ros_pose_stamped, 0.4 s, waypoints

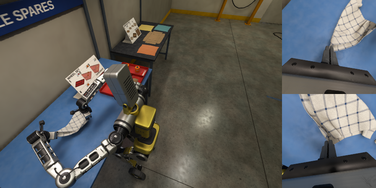R 402 100 77, 12 1 -99, 86 -50 10, 2. L 505 320 129, 32 -40 -86, -88 -46 -11, 2. Base. Camera -219 475 1005, 25 -63 -74, -93 -37 0
right_pose: {position: {x: 0.4016, y: 0.1001, z: 0.0775}, orientation: {x: 0.863, y: 0.501, z: 0.055, w: 0.026}}
right_gripper: {position: 0.0022}
left_pose: {position: {x: 0.5055, y: 0.3204, z: 0.1291}, orientation: {x: 0.817, y: -0.512, z: 0.250, w: 0.086}}
left_gripper: {position: 0.0019}
base: {forward: 0.0000, left: 0.0000, turn_left: 0.000}

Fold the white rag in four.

right_pose: {position: {x: 0.3990, y: 0.0928, z: 0.1125}, orientation: {x: 0.841, y: 0.535, z: 0.075, w: 0.030}}
right_gripper: {position: 0.0038}
left_pose: {position: {x: 0.4953, y: 0.3165, z: 0.1537}, orientation: {x: 0.882, y: -0.391, z: 0.236, w: 0.117}}
left_gripper: {position: 0.0034}
base: {forward: -0.0002, left: 0.0000, turn_left: 0.000}
